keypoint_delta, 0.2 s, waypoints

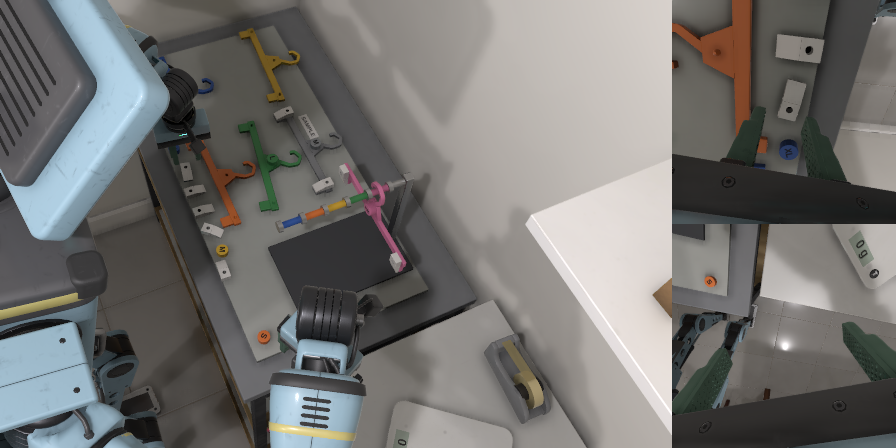R 50 991 335, -1 100 1, 77 1 -64, 110. L -231 1228 890, 0 100 1, -95 1 -32, 37. Base. Camera 2072, 7 86 51, 100 -8 0

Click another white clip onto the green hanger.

R500500500 L494501499501499502502499497 B500500500
